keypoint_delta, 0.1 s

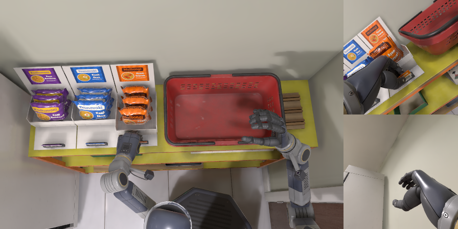R 221 859 183, -98 -20 1, 19 -90 40, 50, tips 15 14 125, 21 80 126, 4 78 126, -12 77 122, -29 84 110. L -124 1179 211, 13 97 23, -11 24 -96, 0, tips 15 -40 124, 21 -55 126, 4 -53 124, -13 -50 122, -28 -50 109. Base. Camera 2061, 0 96 26, 100 0 0

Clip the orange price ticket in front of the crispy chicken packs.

R500500500492538482508461516t500477499i500523499m500524500r500521501l501518493 L500496497499502493500499505t500505500i500497499m500496500r500497500l500495500 B500500500
